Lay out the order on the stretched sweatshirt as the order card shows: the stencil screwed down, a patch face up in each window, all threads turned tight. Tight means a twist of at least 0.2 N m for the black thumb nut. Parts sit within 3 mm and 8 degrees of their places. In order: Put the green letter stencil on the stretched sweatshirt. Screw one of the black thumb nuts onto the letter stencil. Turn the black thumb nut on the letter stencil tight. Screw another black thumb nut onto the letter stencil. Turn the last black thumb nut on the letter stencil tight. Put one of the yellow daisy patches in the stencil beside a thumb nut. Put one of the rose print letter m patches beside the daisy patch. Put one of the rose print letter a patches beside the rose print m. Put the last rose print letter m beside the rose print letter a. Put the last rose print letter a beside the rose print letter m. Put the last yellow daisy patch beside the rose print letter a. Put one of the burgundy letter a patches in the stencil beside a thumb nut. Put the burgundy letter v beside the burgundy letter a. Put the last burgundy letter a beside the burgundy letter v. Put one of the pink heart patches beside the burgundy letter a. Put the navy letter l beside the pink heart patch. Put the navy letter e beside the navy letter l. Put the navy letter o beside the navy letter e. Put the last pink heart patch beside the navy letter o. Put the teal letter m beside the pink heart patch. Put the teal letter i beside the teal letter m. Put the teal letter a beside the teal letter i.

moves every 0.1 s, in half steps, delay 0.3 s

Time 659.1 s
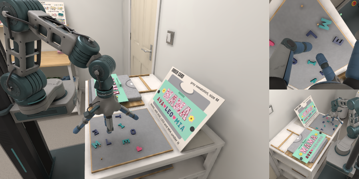C530 R476607358499600501466499594020t500481657i624500638m500519657r376500638e416505370

hold
hold
hold
hold
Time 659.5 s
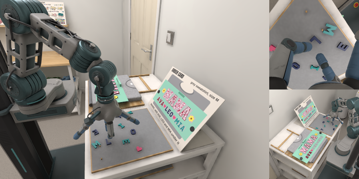C530 R477611354500600500466500594020t500481657i624500638m500519657r376500638e419506369

R496508498
R490516495
R486528494
R486536494
R492536497
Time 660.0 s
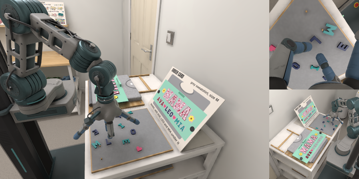C530 R477611354500600500466500594020t500481657i624500638m500519657r376500638e419506369

R497530500
R500518500
R500510500
hold
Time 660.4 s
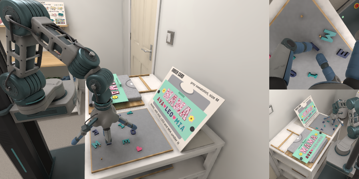C530 R474618353500600500466500594020t500481657i624500638m500519657r376500638e420508367

hold
hold
Rt500505500m500496500
hold
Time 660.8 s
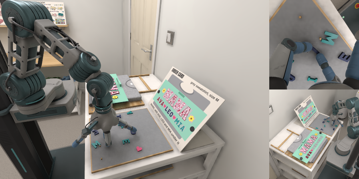C530 R474621353500600500466500594020t500481657i624500638m500519657r376500638e422508367

Rt500505500m500496500
Rt500505500m500495500
Rt500505500
Rt500501499m500498499
Rt500503498i497500503m500495497r503500503
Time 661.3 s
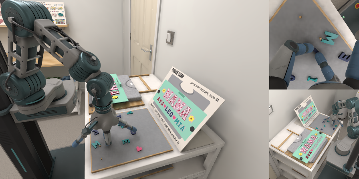C530 R474621353500600500466500594011t500486657i624500638m500516657r376500638e422508367

Ri495500504r505500504
Rt500503498i495500505r505500505
Ri495500504r505500504
Ri495500504r505500504
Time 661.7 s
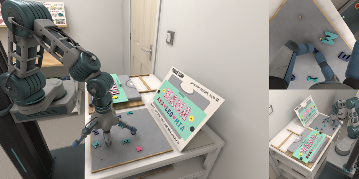C530 R474621353500600500466500594010t500486658i623500639m500516658r377500639e422508367

R501500501
R500492500i496500503r504500503
R500482500
R498462504500502500500
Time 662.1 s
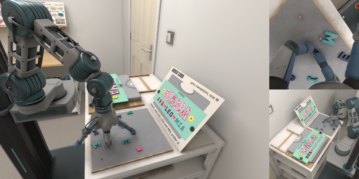C530 R474621353500600500466500594011t500486657i616500645m500515657r384500645e422508367

R497442511500506500500
R493432528500518500500i498500501r502500501
R486436550500532500500
R478450580500540500500
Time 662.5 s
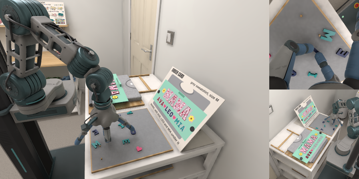C530 R474615353500600500467500594011t500486657i614500647m500515657r386500647e419507368

R471472605501544501500
R464488621501546501500
R462498628501548501500
R462500631501548501500
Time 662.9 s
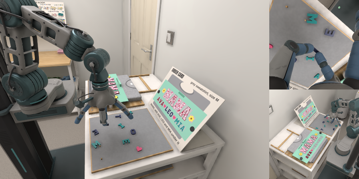C530 R471603366501600500490501599011t500486657i612500648m500515657r388500648e409502373

R462500631503548503500
R461502633503548503500
R461502633501546501500
R461502633501546501500e530502521
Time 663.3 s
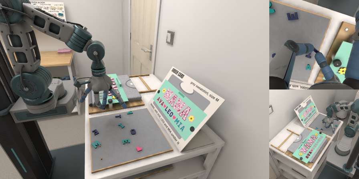C530 R464602389501600499521501598011t500486657i612500648m500515658r388500648e402500378

R461500633503546503500e536502534
R461500633504548502500
R463502635503548500500
R463502633503546500500
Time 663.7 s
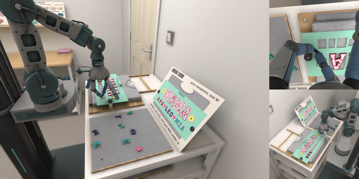C530 R456602420500600499557501582011t500486657i612500648m500515658r388500648e406500381

R462500628503546500500
R466506614501546501500
R473520595501544501500
R481528568503536500500
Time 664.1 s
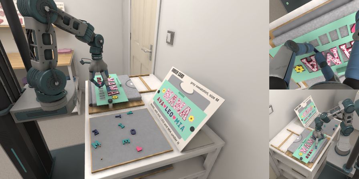C530 R448602448501600499581500558011t500486657i612500648m500515658r388500648e416501392

R488530540503522500500
R495528518503512500500
R498522507
R499512501
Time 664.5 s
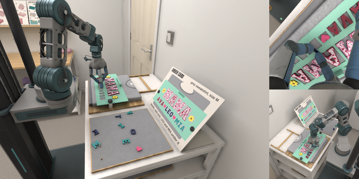C530 R443606466500600499595500532011t500486657i612500648m500515658r388500648e422504407

R500504500
hold
hold
R501502501
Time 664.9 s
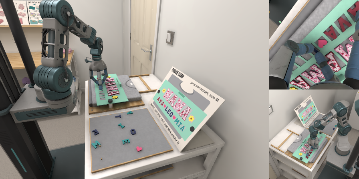C530 R442609467500600500596500529011t500486657i612500648m500515658r388500648e423505410

R501504501500498500500
R500506500
R500506500
R500506500
R501506499
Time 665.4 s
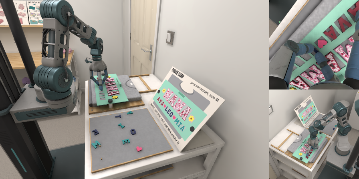C530 R443610467500600500596500529011t500486657i612500648m500515658r388500648e423505410

hold
hold
R500502500
hold
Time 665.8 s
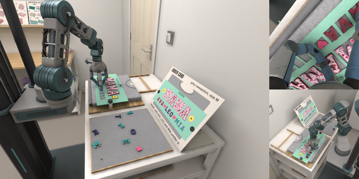C530 R443611467500600500595500530011t500486657i612500648m500515657r388500648e423505411

Rt500502499i501500499m500496498r499500499
Rt500499499i506500496m500499499r494500496
Rt500496500i510500493m500503500r490500493
Rt500495500i511500491m500504500r489500491
Rt500496501m500505501
hold
R500498500m500503501
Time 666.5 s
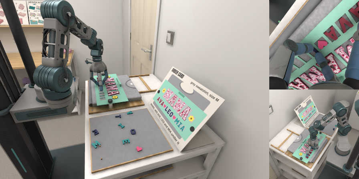C530 R443611467500600500595500530013t500484657i619500643m500516657r381500643e424505411

Rm500503501
R500492500m500501500
R500484500m500499500
R502478493500504500500
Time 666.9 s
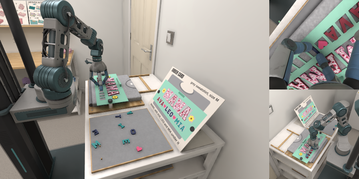C530 R443611467500600500595500530020t500481658i624500638m500520658r376500638e423505411

R502478482500510500500
R506476459500520500500
R510470434500530500500
R513472407500536500500
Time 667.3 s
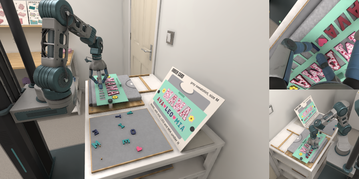C530 R443608466500600500596500528020t500481658i624500638m500520658r376500638e423504409

R516482383500538500500
R519492372499538501500
R520498366499540501500
R520502366499540501500
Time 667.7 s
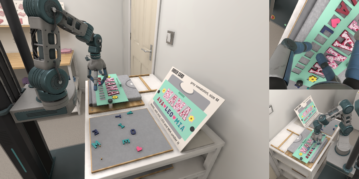C530 R444603454500600500600500510020t500481658i624500638m500519658r376500638e418502397

R518500368499538501500
R518500368497538500500
R520500366497540500500
R520500366499540499500
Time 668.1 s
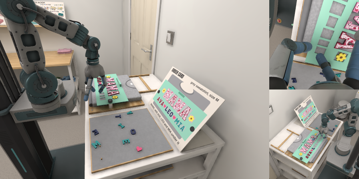C530 R449602422500600501597500477020t500481658i624500638m500519658r376500638e405500381

R521500368499538499500
R521510371497538500500
R520526376497540500500
R517538393497538500500
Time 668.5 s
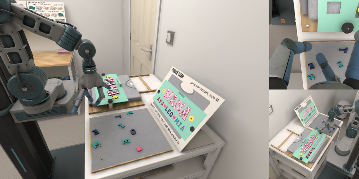C530 R452602398500600501588501453020t500481658i624500638m500519658r376500638e393500376

R514542417497534500500
R510538448497524500500
R507528475499514499500
R505514490499506499500
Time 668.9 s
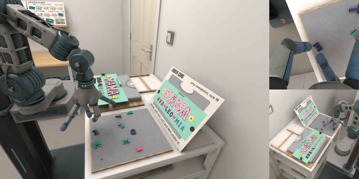C530 R455608370500600501570501428020t500481658i624500638m500519658r376500638e396500375

R503506497
hold
hold
hold
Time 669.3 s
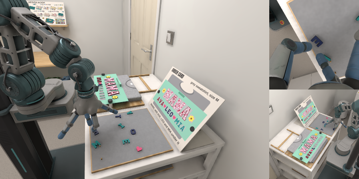C530 R456613364500600501563501422020t500481658i624500638m500519658r376500638e402501374

R508516509e513508496
R515532516
R511536512
R505528506
R500518500
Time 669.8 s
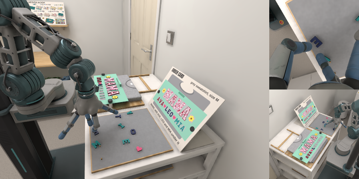C530 R457614365500600500563500422020t500481658i624500638m500519658r376500638e403502373

R500508500
R500504500
hold
hold
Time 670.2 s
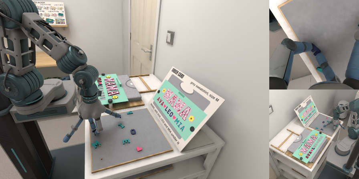C530 R459620366500600500563500422020t500481658i624500638m500519658r376500638e409503373

hold
Rt500505500m500494500
hold
Rt500506500m500494500
Rt500506499m500493499
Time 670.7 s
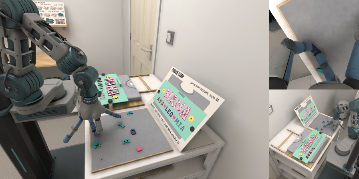C530 R459621366500600500563500422019t500481658i624500638m500519658r376500638e409503373

Rm500493499
Rt500503498m500495497
Rt500504497i497500503m500494496r503500503
Ri495500504r505500504
